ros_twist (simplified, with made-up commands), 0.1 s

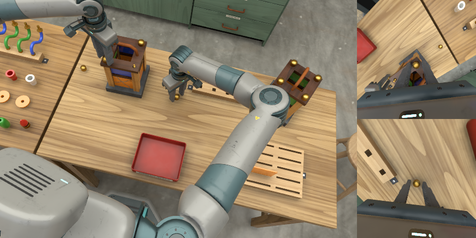R 636 -143 20, 0 0 -100, -78 62 0, 40. L 615 129 212, 0 0 -100, 48 88 0, 37. Base. Camera 74 -196 1053, 41 2 -91, 22 -97 8

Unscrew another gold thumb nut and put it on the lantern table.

right_twist: {linear: {x: -0.001, y: 0.002, z: 0.092}, angular: {x: 0.00, y: 0.00, z: 0.00}}
right_gripper: {position: 0.040}
left_twist: {linear: {x: -0.003, y: -0.006, z: 0.001}, angular: {x: -0.01, y: 0.00, z: 1.82}}
left_gripper: {position: 0.005}
cmd_vel: {linear: {x: 0.000, y: 0.000}, angular: {z: 0.00}}
